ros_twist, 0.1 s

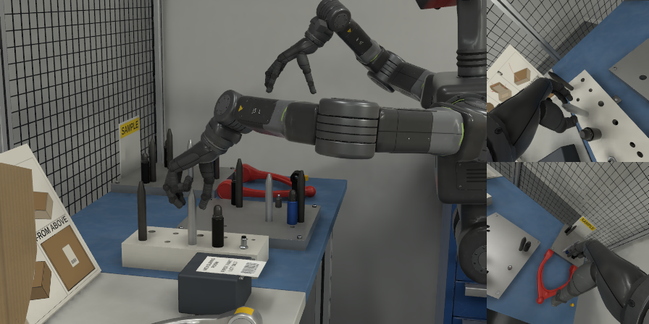R 453 -274 315, 0 0 -100, 100 -1 0, 96, tips 15 -12 123, 21 106 124, 4 106 125, -13 107 122, -28 104 102. L 573 244 144, 0 0 -100, -100 9 0, 32, tips 15 -23 125, 24 -71 125, 6 -70 125, -10 -40 66, -21 -39 60. Base. Camera 158 1599 562, 21 -95 -23, -98 -22 0

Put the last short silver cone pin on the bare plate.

right_twist: {linear: {x: 0.000, y: 0.000, z: 0.000}, angular: {x: 0.00, y: 0.00, z: 0.00}}
right_gripper: {position: 0.096}
right_thumb: {thumb_x: 0.000, thumb_y: 0.000, thumb_z: 0.000}
right_index: {index_x: 0.000, index_y: 0.000, index_z: 0.000}
right_middle: {middle_x: 0.000, middle_y: 0.000, middle_z: 0.000}
right_ring: {ring_x: 0.000, ring_y: 0.000, ring_z: 0.000}
right_little: {little_x: 0.000, little_y: 0.000, little_z: 0.000}
left_twist: {linear: {x: -0.007, y: -0.012, z: -0.003}, angular: {x: 0.00, y: 0.00, z: 0.00}}
left_gripper: {position: 0.033}
left_thumb: {thumb_x: 0.000, thumb_y: 0.000, thumb_z: 0.000}
left_index: {index_x: 0.000, index_y: 0.000, index_z: 0.000}
left_middle: {middle_x: 0.000, middle_y: 0.000, middle_z: 0.000}
left_ring: {ring_x: 0.000, ring_y: 0.000, ring_z: 0.000}
left_little: {little_x: 0.000, little_y: 0.000, little_z: 0.000}
cmd_vel: {linear: {x: 0.000, y: 0.000}, angular: {z: 0.00}}
